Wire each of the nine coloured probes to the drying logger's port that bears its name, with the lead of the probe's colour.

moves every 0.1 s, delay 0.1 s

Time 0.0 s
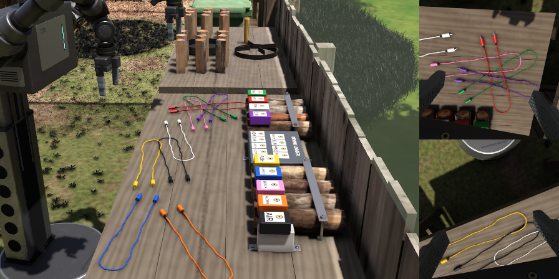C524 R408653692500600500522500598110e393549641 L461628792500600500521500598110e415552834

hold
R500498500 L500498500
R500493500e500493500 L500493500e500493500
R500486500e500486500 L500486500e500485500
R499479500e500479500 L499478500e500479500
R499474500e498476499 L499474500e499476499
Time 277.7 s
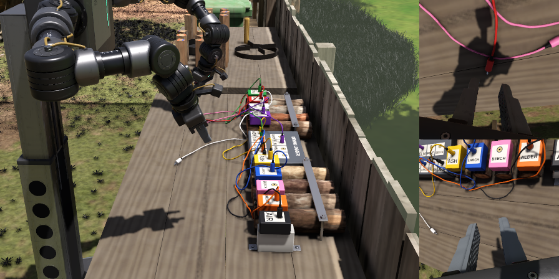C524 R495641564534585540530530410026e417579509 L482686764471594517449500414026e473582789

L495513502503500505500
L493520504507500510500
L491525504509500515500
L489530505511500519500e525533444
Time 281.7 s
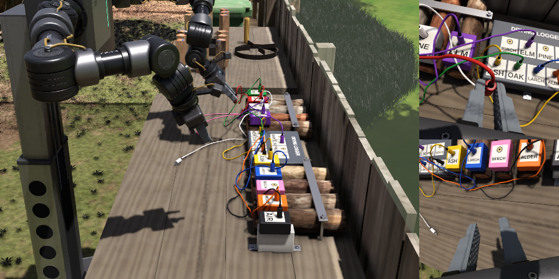C524 R495641564534585540530530410026e417580509 L526666698570572501497504400012e491579748

L523507477496500493500
L512504489
hold
hold
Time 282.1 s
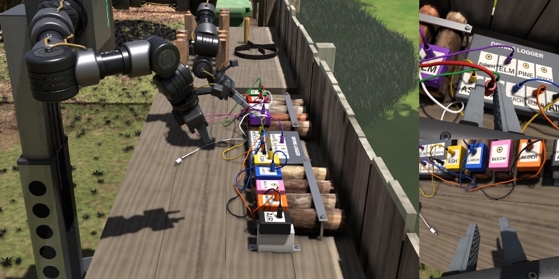C524 R495640564534585540530530410026e417580509 L532668692574567498497500400012e491583745

hold
hold
L507500501
L515500501
L526500502
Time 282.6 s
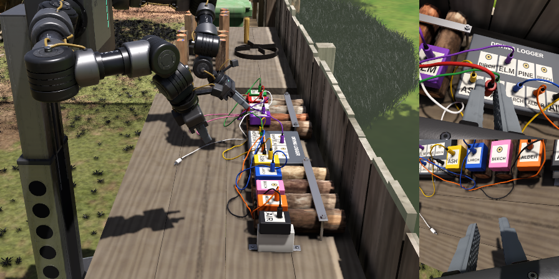C524 R495640564534585540530530410026e417580509 L534668692574567498497500400012e491582745

L535501502
L541508502
L541516500
L536526498
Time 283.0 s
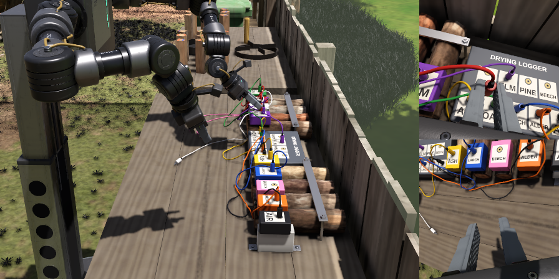C524 R495640564534585540530530410026e417580509 L548670693574567499498501400012e491583745

L530533497
L523533497e496531488
L518529498e495529490
L513522498
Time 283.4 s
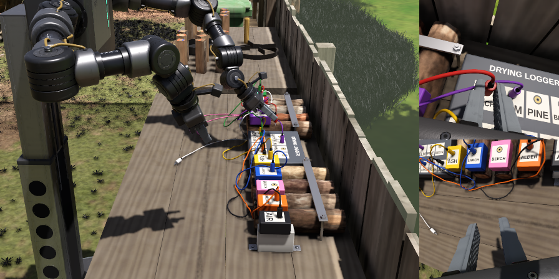C524 R495640564534585540530530410026e417580509 L560683692574567498497501400012e490594739

L509516499
L504509499
L501506499
L500505500
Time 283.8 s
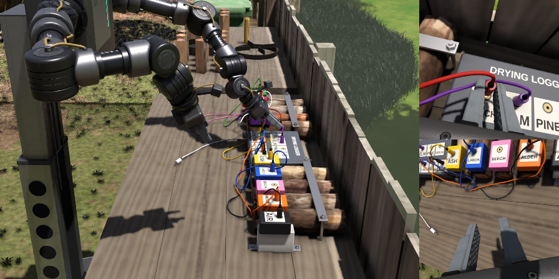C524 R495640564534585540530530410026e417580509 L563688691574567498497500400012e489598736

L500504501
L500505501
L500505500
L500506500
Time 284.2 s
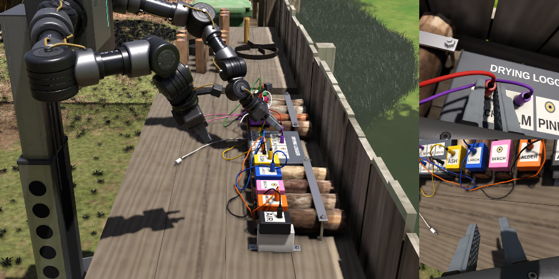C524 R495640564534585540530530410026e417580509 L563690691574567498497500400012e489600736

L500506500
Le498506502
hold
hold
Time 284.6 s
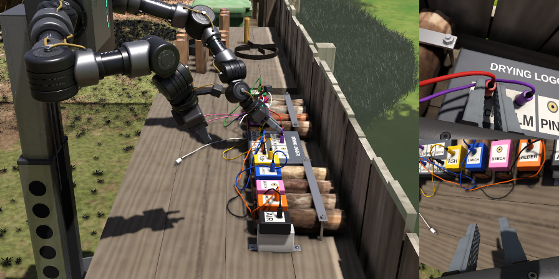C524 R495641564534585540530530410026e417580509 L563692691574567498497500400012e488602736

hold
hold
L499505501
L499509501
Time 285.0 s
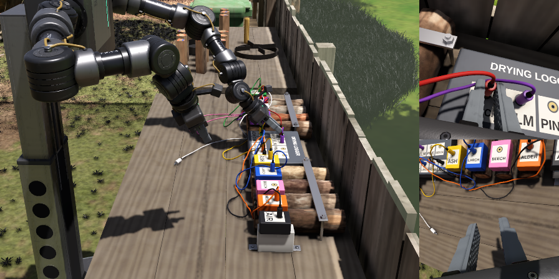C524 R495640564534585540530530410026e417580509 L563692691575567498497500400012e488602736

L499511501
L499512501
L499514501
L499516501
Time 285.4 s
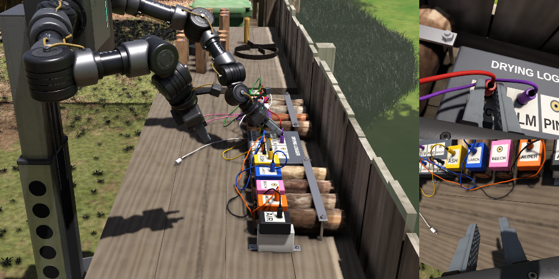C524 R495640564535585540530530410026e417580509 L563694691575566498497500400013e488604735

L499514501
hold
L499511501
L499507501500501503500
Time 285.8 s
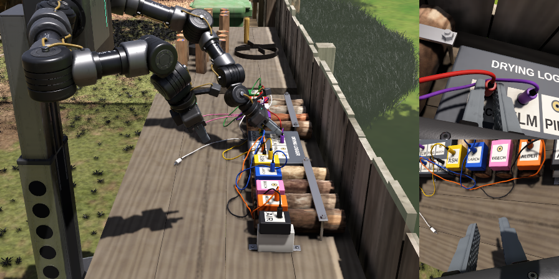C524 R495640564535585540530530410026e417580509 L563694691576565498498500400012e488605734

L499504501
L499501501
L499500501
hold
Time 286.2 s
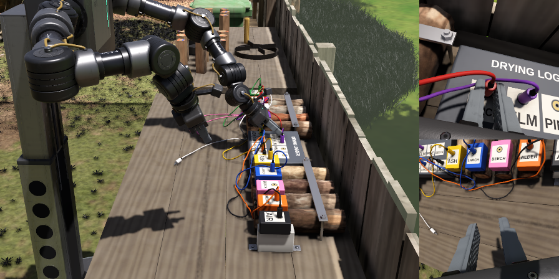C524 R495641564534585540530530410026e417580509 L564694691574567497497500400012e488604735

hold
L499500501500500500514
hold
hold
hold
